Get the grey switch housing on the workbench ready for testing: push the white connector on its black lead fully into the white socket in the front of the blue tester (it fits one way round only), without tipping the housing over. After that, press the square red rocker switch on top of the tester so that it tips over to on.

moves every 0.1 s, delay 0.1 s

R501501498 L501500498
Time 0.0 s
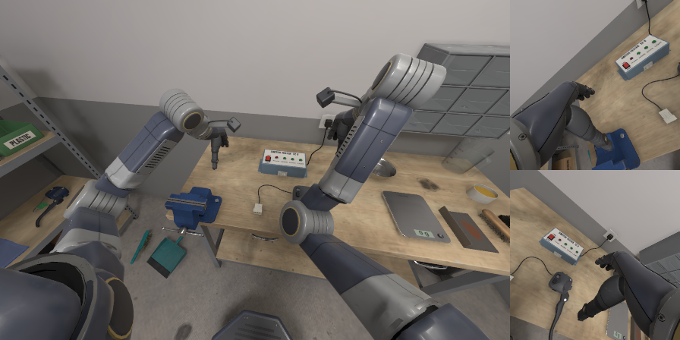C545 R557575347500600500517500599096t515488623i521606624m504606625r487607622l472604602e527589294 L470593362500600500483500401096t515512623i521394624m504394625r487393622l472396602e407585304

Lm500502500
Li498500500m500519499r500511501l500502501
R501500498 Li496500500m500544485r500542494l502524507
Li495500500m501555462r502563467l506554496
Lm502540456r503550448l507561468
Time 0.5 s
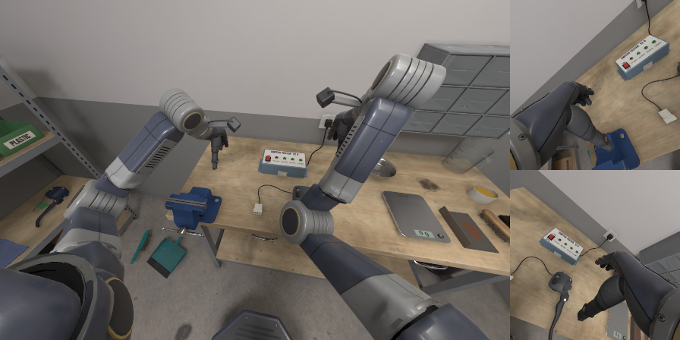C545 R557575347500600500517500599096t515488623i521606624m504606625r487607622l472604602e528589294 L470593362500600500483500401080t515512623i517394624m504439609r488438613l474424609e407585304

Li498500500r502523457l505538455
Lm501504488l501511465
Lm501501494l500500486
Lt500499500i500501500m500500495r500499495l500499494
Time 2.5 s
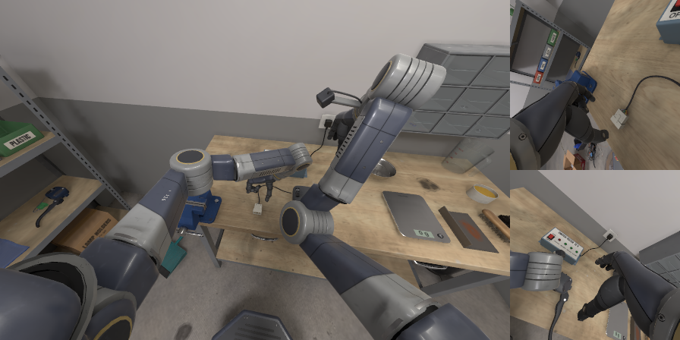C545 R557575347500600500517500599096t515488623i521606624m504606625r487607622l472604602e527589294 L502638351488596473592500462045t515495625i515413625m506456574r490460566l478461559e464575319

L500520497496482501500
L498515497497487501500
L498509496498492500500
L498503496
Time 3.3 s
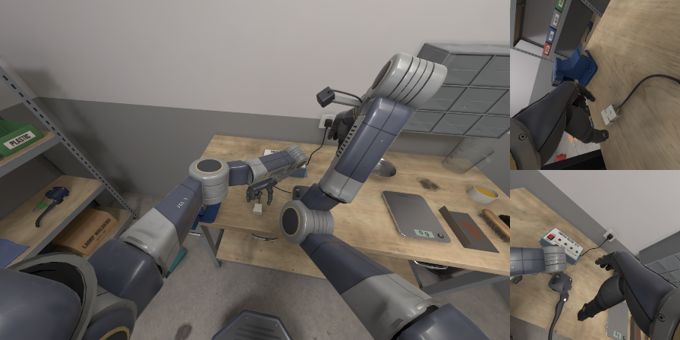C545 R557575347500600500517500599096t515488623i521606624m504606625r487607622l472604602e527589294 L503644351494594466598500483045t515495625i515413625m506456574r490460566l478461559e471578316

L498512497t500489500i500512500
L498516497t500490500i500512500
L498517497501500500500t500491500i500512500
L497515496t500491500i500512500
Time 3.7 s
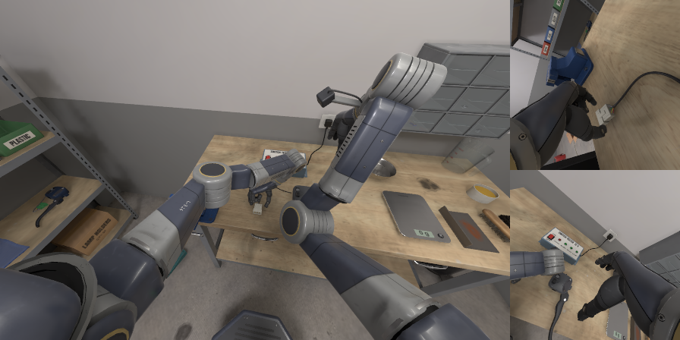C545 R557575347500600500517500599096t515488623i521606624m504606625r487607622l472604602e527589294 L503650351494594466598500483028t515484625i515425625m506456574r490460566l478461559e472580315

L497512496t500491500i500508500
L498509496t500490500i500506500
L499507496t501498499i501504499r500500499
Lt502493498i502512497m500500497r500500497l500500498
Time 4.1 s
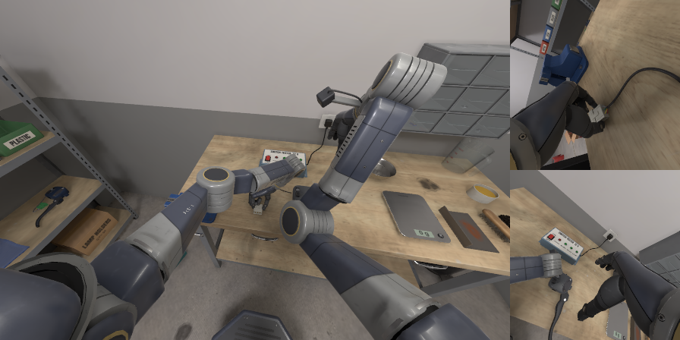C545 R557575347500600500517500599096t515488623i521606624m504606625r487607622l472604602e527589294 L503655351494594467598500483016t514476625i515433626m506456574r490460566l478461559e474584314

Lt502486496i503519494l501500497
Lt502484496i503519494m500500497r500500497
Lt502482495i503520493m500500497r500500497l501499497
Lm500500497r500500497
Lm500500497r500500497l500500498
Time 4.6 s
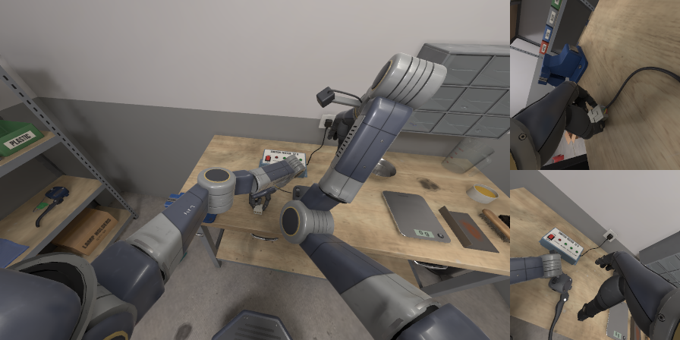C545 R557575347500600500517500599096t515488623i521606624m504606625r487607622l472604602e527589294 L503656351494594467598500483015t515476624i516435625m506456570r490460562l479460556e475584314

L498499497t502479494i503523492m500500497r500500497l500500498
L496494498500504500500t503476493i504525490m500500497l500500498
L495489499500510500500i505526490m500500497r500499497l500499498
L496487501500518500500t503475492m500500497l500499498
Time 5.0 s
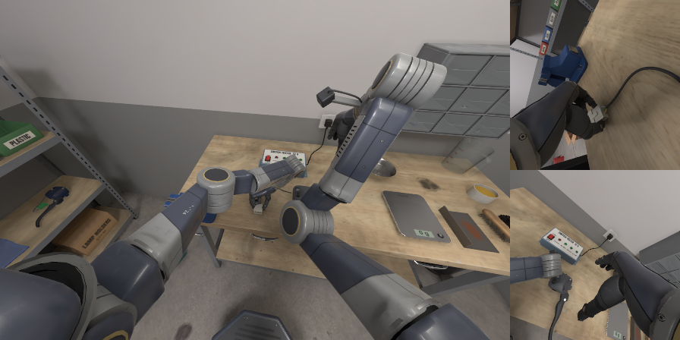C545 R557575347500600500517500599096t515488623i521606624m504606625r487607622l472604602e527589294 L502654351492594467598501478015t515476624i515436625m506456566r490460559l479460553e471583315

L498488502500526500500e490489505
L501489503500530500500t505475492m500499498r500499499l500499499e490487505
L503490504500530500500t508476493i494525489e490489504
L505491505500530500500t510476493i494526489r500498499e492489504
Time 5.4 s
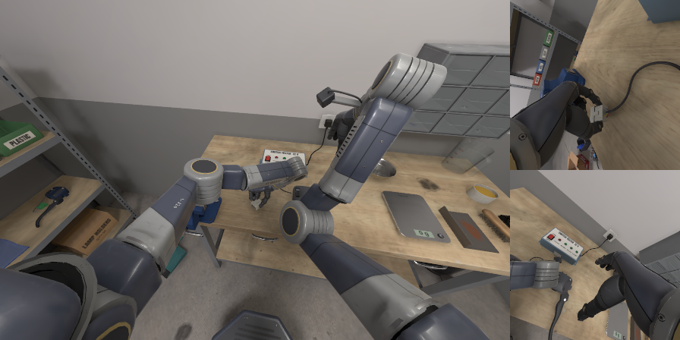C545 R557575347500600500517500599096t515488623i521606624m504606625r487607622l472604602e527589294 L502649353480594473581500441013t511474624i526437626m506455563r490459557l478458551e464577319

L506493506500530500500
L507494507500530500500i505524491
L509495507501530499500t500475492r499499500
L510496507501530499500
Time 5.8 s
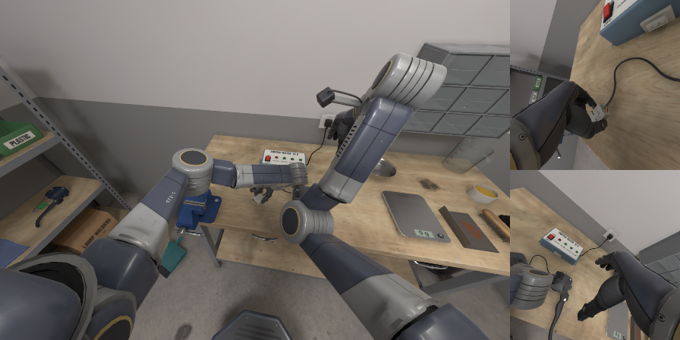C545 R557575347500600500517500599096t515488623i521606624m504606625r487607622l472604602e527589294 L504646357469594485546500411015t521476624i517436626m506455563r490457556l478458551e458573320

L510497507500530500500e489493502
L512498508500529500500t500475492i500525489e492490502
L513499509500529500500
L513501510500530500500
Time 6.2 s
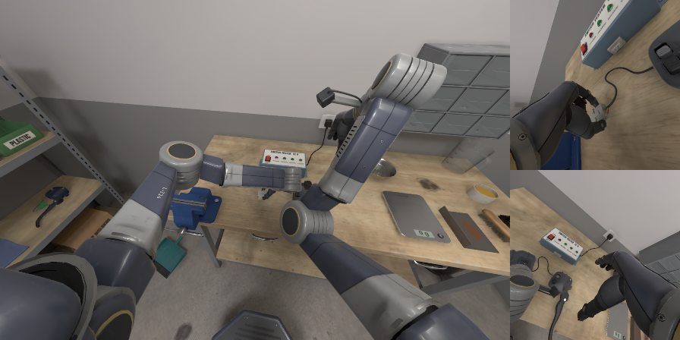C545 R557574347500600500517500599096t515488623i521606624m504606625r487607622l472604602e527589294 L509644362466594500501501400015t517476624i520436626m506455563r490457556l478458551e453568321

L513501511500530499500t503474492
L513502510500530499500e487499500
L513503510501530500500e490498500
L513503511501530500500e489501499
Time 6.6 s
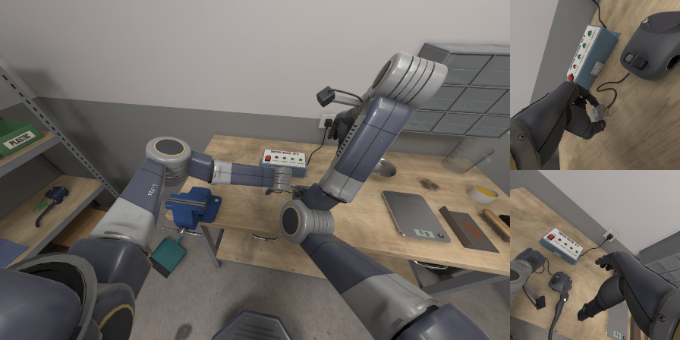C545 R557574347500600500517500599096t515488623i521606624m504606625r487607622l472604602e527589294 L516645368469594515456500410015t517476624i520436626m506455563r490457556l478458551e446566322

L513504512500530499500e490504499
L513505512499530499500e494503499
L513506511500530500500t504474492
L511504509500526499500
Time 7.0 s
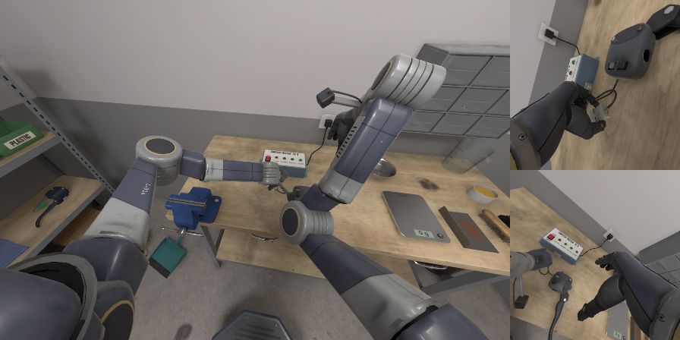C545 R557575347500600500517500599096t515488623i521606624m504606625r487607622l472604602e527589294 L522647375479594527420500440015t517476624i520436626m506455563r490457556l478458551e442566321

L509504506500522499500e506504500
L508503506501520500500
L508502507501519500500
L507504506501520500500
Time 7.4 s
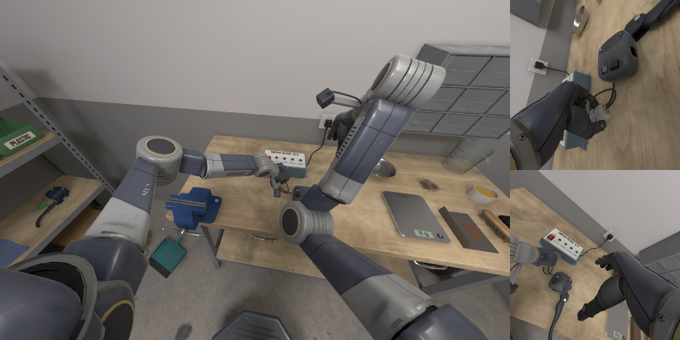C545 R557575347500600500517500599096t515488623i521606624m504606625r487607622l472604602e527589294 L526649380489594533405500469015t518476624i520437626m506455563r490457556l478458551e443570321

L507504506501520500500
L506505507500522500500t504474492i499525489
L506506507500523500500
L506506507501519500500
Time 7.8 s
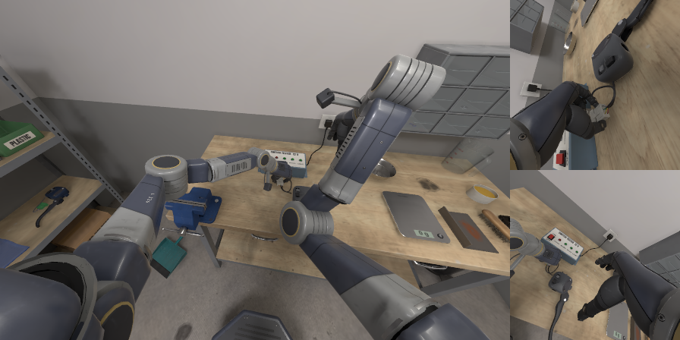C545 R557575347500600500517500599096t515488623i521606624m504606625r487607622l472604602e527589294 L530651385500594534400500500015t520476624i515437625m506455563r490457556l478458551e448583319

L506505505501513500500t500474492i504523491
L504502500501507500500
L501500496
Lt498474492
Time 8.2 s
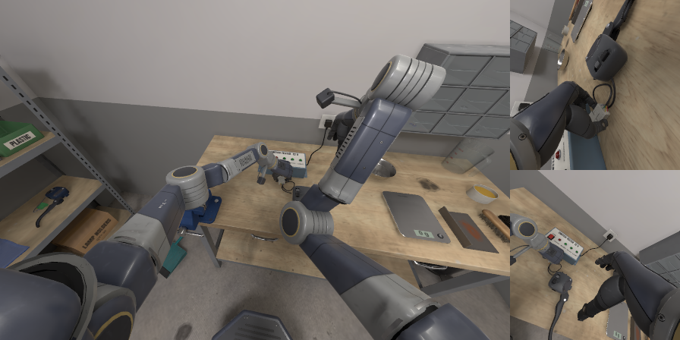C545 R557575347500600500517500599096t515488623i521606624m504606625r487607622l472604602e527589294 L532653387507594534401501517015t522476624i515437625m506455563r490457556l478458551e456586317

hold
hold
L498498496500500500500t497474492
hold
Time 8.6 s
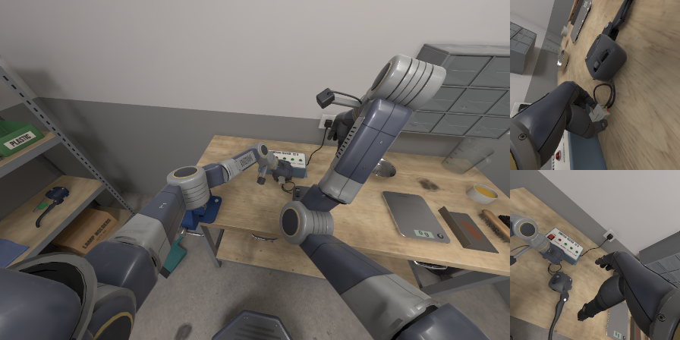C545 R557575347500600500517500599096t515488623i521606624m504606625r487607622l472604602e527589294 L532653388507594534401501517015t521476624i515437625m506455563r490457556l478458551e456586317

hold
hold
hold
Lt499475492i505525490
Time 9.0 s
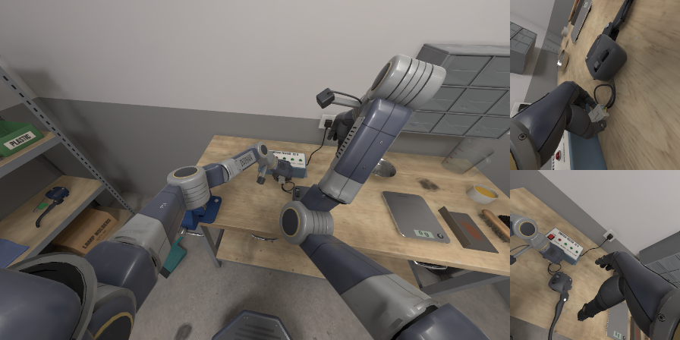C545 R557575347500600500517500599096t515488623i521606624m504606625r487607622l472604602e527589294 L532653388507594534402501517015t518476624i515437625m506455563r490457556l478458551e456585317

hold
hold
L498499495t504475492i494525489
Lt506476493i490521491
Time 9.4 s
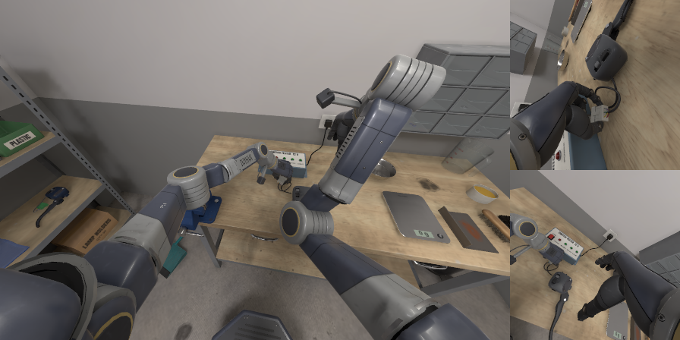C545 R557575347500600500517500599096t515488623i521606624m504606625r487607622l472604602e527589294 L532653388507594534401501517012t510474623i528439625m506455563r490457556l478458551e456585317

Li494523490
Lt506473492i504525490
hold
hold
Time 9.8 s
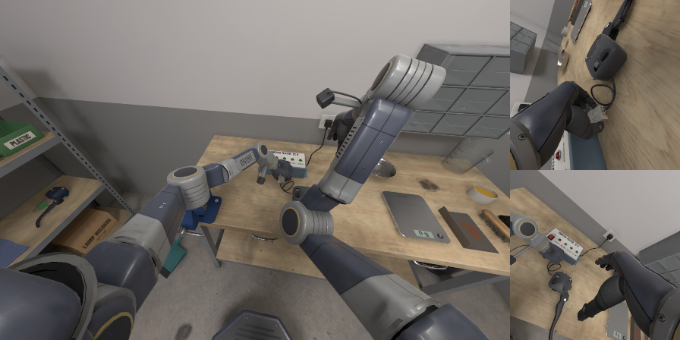C545 R557575347500600500517500599096t515488623i521606624m504606625r487607622l472604602e527589294 L532653388507594534401501517015t513477624i517437625m506455563r490457556l478458551e456586317

hold
hold
Lt506474492
L499498495501499500500t507470490i501529487
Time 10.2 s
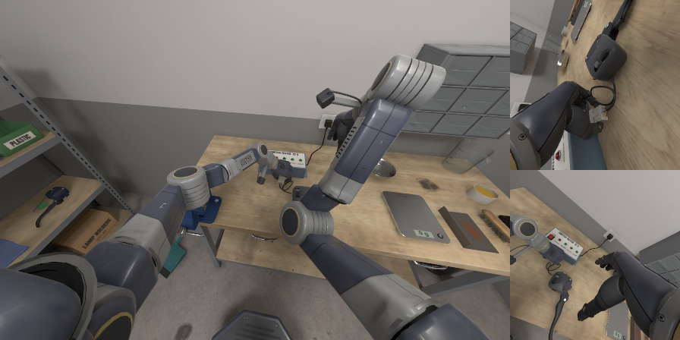C545 R557575347500600500517500599096t515488623i521606624m504606625r487607622l472604602e527589294 L532653388507594534401501517015t511476624i520437626m506455563r490457556l478458551e456586317

L499498495501497499500t507469489i501530486
L499499496502494498500t507468489
L499499497502492497500t507468489
L499499497502492497500
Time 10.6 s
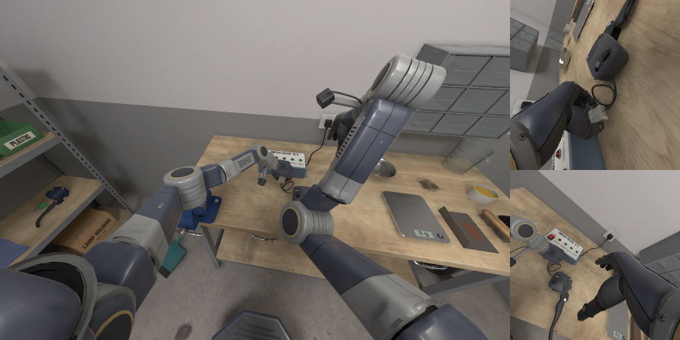C545 R557575347500600500517500599096t515488623i521606624m504606625r487607622l472604602e527589294 L532653388507593536401503511015t513476624i517437625m506455563r490457556l478458551e452586317

L500498497502494498500
L500498497501497499500
L500499498
L500499499
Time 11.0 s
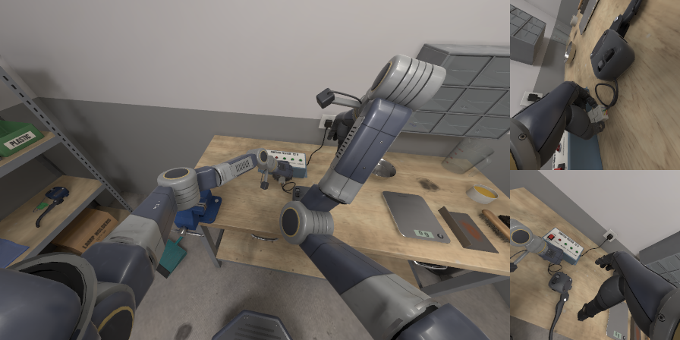C545 R557575347500600500517500599096t515488623i521606624m504606625r487607622l472604602e527589294 L533653388507592538400506504015t514477624i517437625m506455563r490457556l478458551e450587317

L500499500
L499498500501501501500
L499498500503503502500
L499498501506505502500
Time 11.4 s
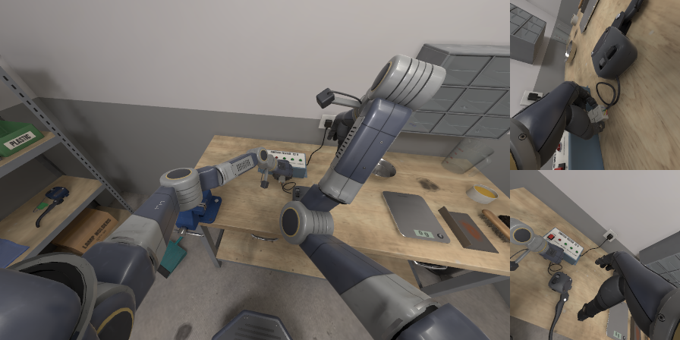C545 R557575347500600500517500599096t515488623i521606624m504606625r487607622l472604602e527589294 L533653389506592538400505505015t514477624i517437625m506455563r490457556l478458551e452587317

L498498503509507502500t504468489
L498499505512508503500
L498499507513509502500
L498498508513509501500t502467488i503528487
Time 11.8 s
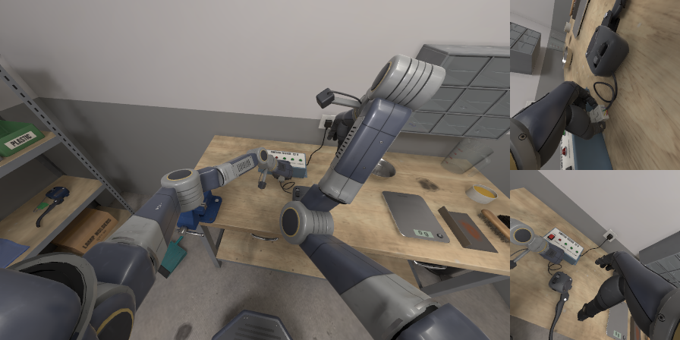C545 R557575347500600500517500599096t515488623i521606624m504606625r487607622l472604602e528589295 L533653391508587549402500518016t516478624i518439625m506455563r490457556l478458551e452589318

L496498510514508501500
R500501500 L495498512513508501500
L494497514511508502500
L495497515508507502500
